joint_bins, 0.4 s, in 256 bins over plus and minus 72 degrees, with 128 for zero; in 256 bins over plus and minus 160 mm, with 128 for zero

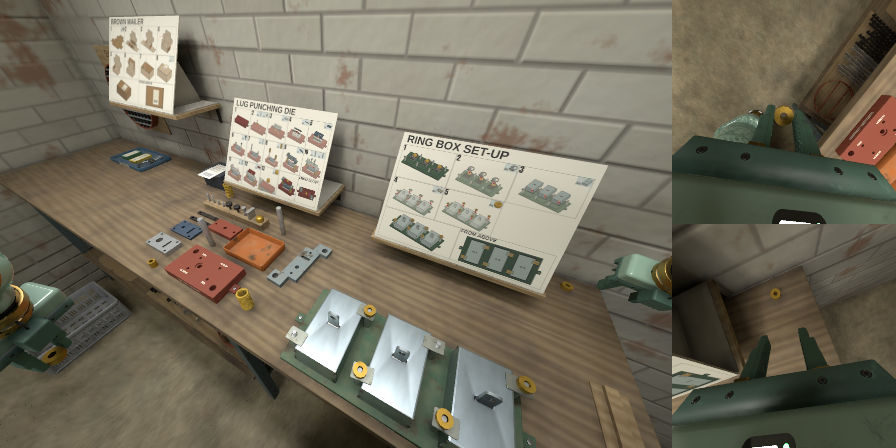R joints 70 101 -83 108 80 -63 -103, 379 -611 152, 38 -31 -87, -65 -76 -1, 40. L joints 95 95 -98 133 108 -112 -25, 305 454 169, 4 25 -97, 99 -17 -1, 26. Torso joints 376. Base. Camera 137 -4 571, 76 -4 -65, -5 -100 0

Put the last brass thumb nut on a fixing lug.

121 102 126 89 125 144 115 93 128 128 128 128 128 128 128 0 128 128 128 128
